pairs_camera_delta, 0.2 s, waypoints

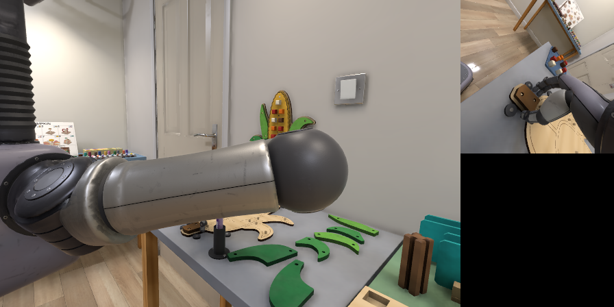R -91 187 617, -1 99 13, -66 -11 74, 43, tips 12 11 105, 20 67 105, 5 67 105, -8 35 50. Base. Camera 286, 2 -99 -13

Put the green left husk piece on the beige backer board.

position x=+1 y=-5 z=-1 grip=+10 thumb thumb_x=+0 thumb_y=-7 thumb_z=+0 index index_x=+0 index_y=+8 index_z=+0 middle middle_x=+0 middle_y=+7 middle_z=+0 ring ring_x=+0 ring_y=-1 ring_z=+3 | base forward=+0 left=+0 turn_left=+0.0
